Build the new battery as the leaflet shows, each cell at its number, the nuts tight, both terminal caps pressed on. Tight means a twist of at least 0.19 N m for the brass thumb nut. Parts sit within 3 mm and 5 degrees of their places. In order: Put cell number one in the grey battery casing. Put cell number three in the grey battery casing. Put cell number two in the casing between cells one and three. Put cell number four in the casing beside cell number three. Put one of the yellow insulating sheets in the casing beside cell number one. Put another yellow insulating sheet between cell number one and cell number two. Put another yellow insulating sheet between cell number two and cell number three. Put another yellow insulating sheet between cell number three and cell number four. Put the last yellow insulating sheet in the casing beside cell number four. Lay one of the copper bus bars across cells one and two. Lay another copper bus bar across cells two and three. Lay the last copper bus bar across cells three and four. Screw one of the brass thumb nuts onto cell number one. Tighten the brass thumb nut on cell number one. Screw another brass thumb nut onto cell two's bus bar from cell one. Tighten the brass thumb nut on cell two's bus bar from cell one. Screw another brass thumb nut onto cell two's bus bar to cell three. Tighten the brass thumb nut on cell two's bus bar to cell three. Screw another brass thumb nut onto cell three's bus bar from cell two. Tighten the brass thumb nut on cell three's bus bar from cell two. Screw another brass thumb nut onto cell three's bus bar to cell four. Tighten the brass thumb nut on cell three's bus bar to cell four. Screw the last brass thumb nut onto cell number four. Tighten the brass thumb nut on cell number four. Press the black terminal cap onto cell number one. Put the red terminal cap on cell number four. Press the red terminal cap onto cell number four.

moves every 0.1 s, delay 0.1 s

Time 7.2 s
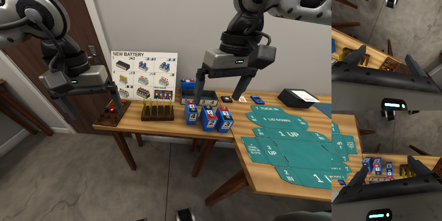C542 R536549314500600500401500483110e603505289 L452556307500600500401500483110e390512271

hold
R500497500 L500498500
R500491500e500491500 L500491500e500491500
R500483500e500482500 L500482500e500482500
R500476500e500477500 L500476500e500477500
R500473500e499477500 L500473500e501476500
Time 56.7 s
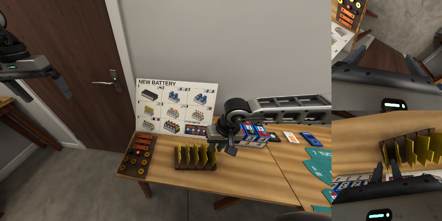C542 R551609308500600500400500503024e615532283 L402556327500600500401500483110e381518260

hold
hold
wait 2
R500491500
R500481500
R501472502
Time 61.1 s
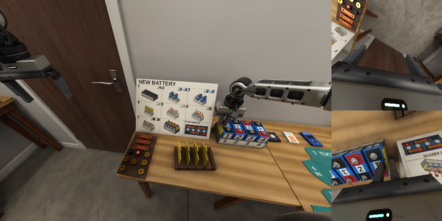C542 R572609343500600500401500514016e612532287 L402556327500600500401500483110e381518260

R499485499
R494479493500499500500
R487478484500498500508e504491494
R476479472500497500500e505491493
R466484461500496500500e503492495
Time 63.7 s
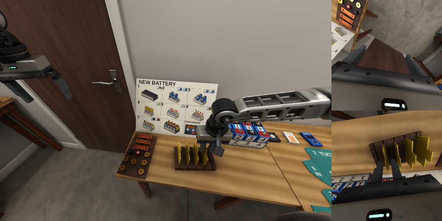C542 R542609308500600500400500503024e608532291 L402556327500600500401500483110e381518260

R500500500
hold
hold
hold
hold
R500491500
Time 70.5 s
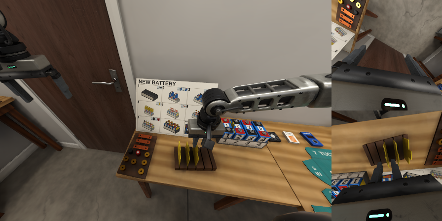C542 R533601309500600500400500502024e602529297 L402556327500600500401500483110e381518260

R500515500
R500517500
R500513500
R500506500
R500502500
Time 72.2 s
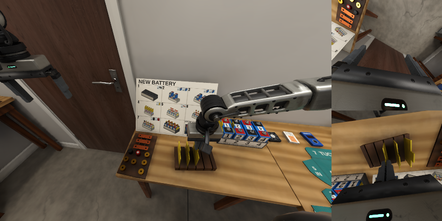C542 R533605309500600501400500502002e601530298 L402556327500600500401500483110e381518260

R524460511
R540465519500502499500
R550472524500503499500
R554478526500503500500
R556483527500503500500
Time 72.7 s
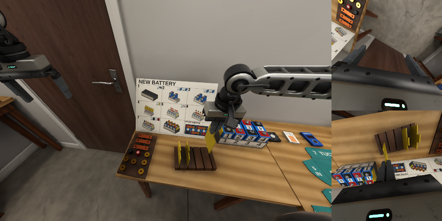C542 R548586316500600500400500505002e613525285 L402556327500600500401500483110e381518260

R558486527500503499500
R558489528500503499500
R558492528500503499500
R558497528501503499500e504499490
R556502526501503499500
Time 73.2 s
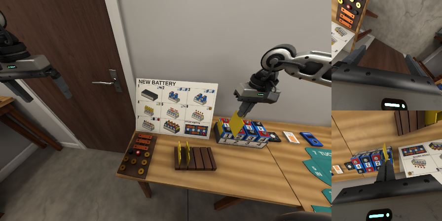C542 R579578330499600499401499511002e621527272 L402556327500600500401500483110e381518260

R543508521
R528515514500501499500
R513513508500501499500
R504509503
hold
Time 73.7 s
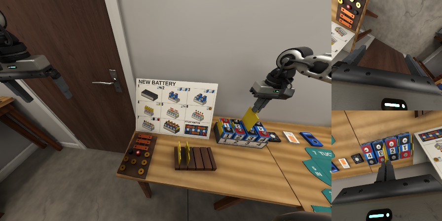C542 R599583339500600500401500515002e622528271 L402556327500600500401500483110e381518260

hold
R499500500
hold
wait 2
R500504500
R500508500
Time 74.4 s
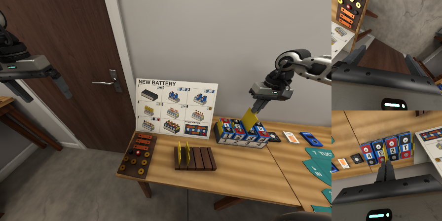C542 R599584339500600500401500515002e622528271 L402556327500600500401500483110e381518260

R500512500
R500515500
R500521500
R500527499
R500531500
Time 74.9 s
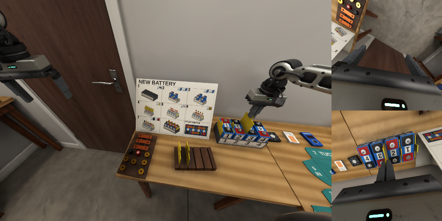C542 R599593339500600500401500515002e621529271 L402556327500600500401500483110e381518260

R500531500
R501529500
R501524500
R500516500
R499508500
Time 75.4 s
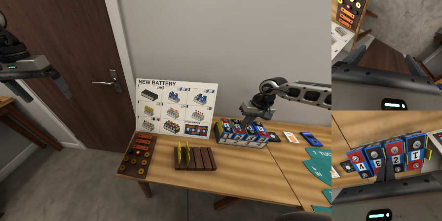C542 R599608339500600500401500515002e620532274 L402556327500600500401500483110e381518260

R500502500
hold
hold
R500500500500500500514
hold
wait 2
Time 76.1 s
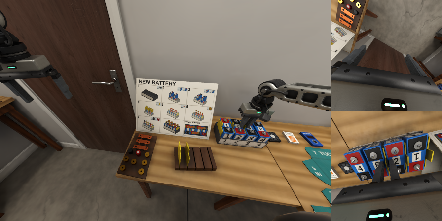C542 R599609339500600500401500515016e620532274 L402556327500600500401500483110e381518260

hold
hold
hold
R500492500
R498483499
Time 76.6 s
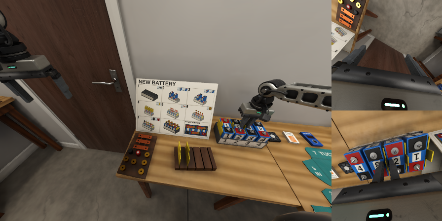C542 R599609339500600500401500515016e620532274 L402556327500600500401500483110e381518260

R488477495500499500500
R474476490500499500508
R459479483500498500500
R448483478500497500500e497494504
R442488476500497500500e494491510
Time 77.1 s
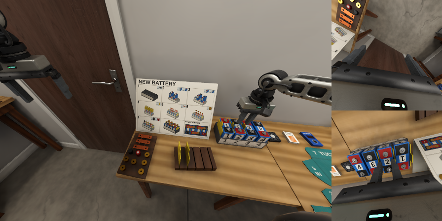C542 R588598335500600500401500513024e621531272 L402556327500600500401500483110e381518260

R440491476500498500500
R440494475499498500500
R440496475499497501500
R440499475500497501500
R439501475500497501500
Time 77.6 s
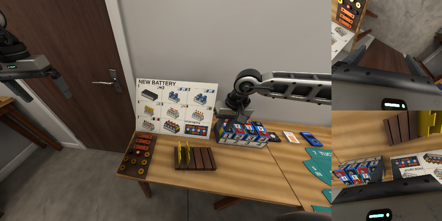C542 R557593322501600500400501508024e615527282 L402556327500600500401500483110e381518260

R440505476499497500500e462495540
R444508477499498500500e459496538
R457513482500498501500
R472516488
R487514494
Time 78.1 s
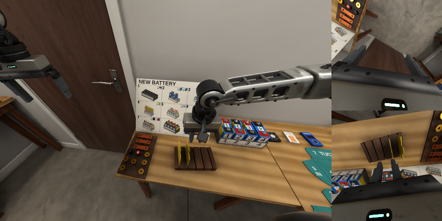C542 R527597310501600500400501503024e597526301 L402556327500600500401500483110e381518260

R496509499
R500504500
hold
hold
R500505500
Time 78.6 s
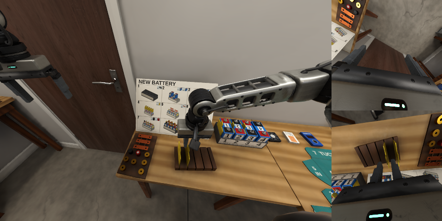C542 R524601309500600500400500502024e593528304 L402556327500600500401500483110e381518260

R500510500
R500515500
R500517500
R500513500
R500507500
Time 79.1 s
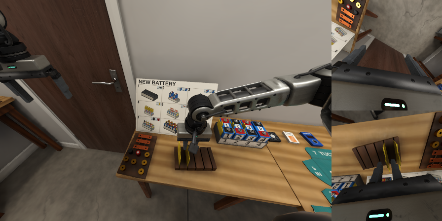C542 R524607309500600500400500503024e593531304 L402556327500600500401500483110e381518260

hold
hold
R500500500500500500476
hold
hold
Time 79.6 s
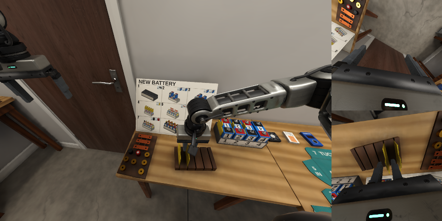C542 R524609309500600500400500502020e592532304 L402556327500600500401500483110e381518260

hold
hold
hold
R500492500
R500482500
R501473501
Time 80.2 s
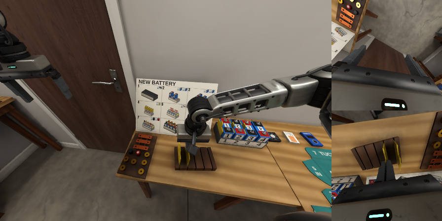C542 R524606309500600500400500503002e593532304 L402556327500600500401500483110e381518260

R505469502
R520469506500501500500e521483484
R535471511500502500500e532485474
R547475515
R554478518500502499500
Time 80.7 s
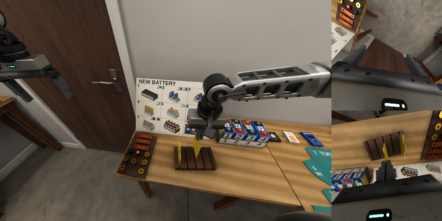C542 R534590312499600500400499504002e602524297 L402556327500600500401500483110e381518260

R557481519500502499500
R557483519500502499500
R558485520500503499500
R559487520
R559489520500502500500
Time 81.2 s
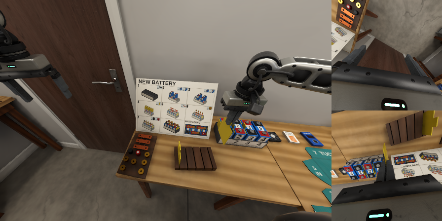C542 R565581322500600500400500508002e619526276 L402556327500600500401500483110e381518260

R559491520500503500500
R559493520500503499500
R559495520500502499500
R559500520500502499500
R555505519500502499500
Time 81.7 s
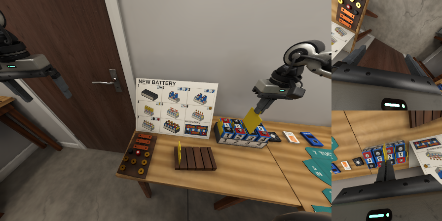C542 R597577332499600500401499512002e624528266 L402556327500600500401500483110e381518260

R541512514e499499501
R525517509501501499500e499499501
R511514505e499500501
R503509502e500501501
Re499499500
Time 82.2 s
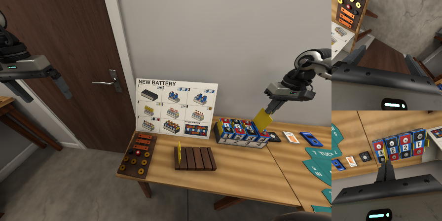C542 R612583337500600500401500515002e624529266 L402556327500600500401500483110e381518260

R499501500
hold
hold
R500503500
R500508499
